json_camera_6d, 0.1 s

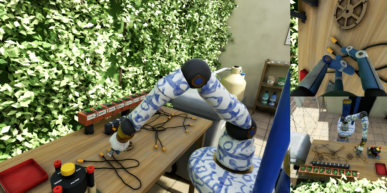R -156 266 904, -37 59 72, 43 80 -42, 24, tips 0 29 102, 13 8 147, -13 8 147. Base. Camera 602, 4 -95 -32
{"arm": {"position": [-0.156, 0.266, 0.904], "rotation": [0.821, -0.150, 0.551, 0.431, 0.796, -0.425], "gripper": 0.024, "thumb": [0.000, 0.029, 0.102], "index": [0.013, 0.008, 0.147], "middle": [-0.013, 0.008, 0.147]}, "base": [0.000, 0.000, 0.000]}

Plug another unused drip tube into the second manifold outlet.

{"arm": {"position": [-0.166, 0.269, 0.924], "rotation": [0.826, -0.148, 0.544, 0.441, 0.771, -0.460], "gripper": 0.024, "thumb": [0.000, 0.029, 0.102], "index": [0.013, 0.008, 0.146], "middle": [-0.013, 0.007, 0.146]}, "base": [0.000, 0.000, 0.000]}
